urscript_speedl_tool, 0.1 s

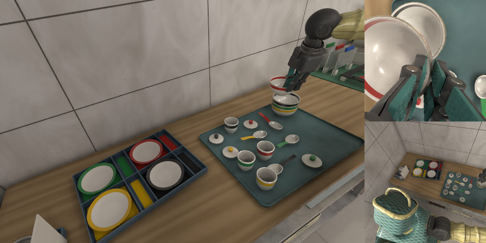R 391 376 679, -4 97 24, 16 24 -96, 9. Base. Camera 559, -6 59 80, 99 11 0

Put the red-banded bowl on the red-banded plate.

speedl(in_tool([-0.244, -0.005, -0.026, -0.01, -0.18, -0.52]), a=5)
rq_move(254)
set_base([0.000, 0.000, 0.00])
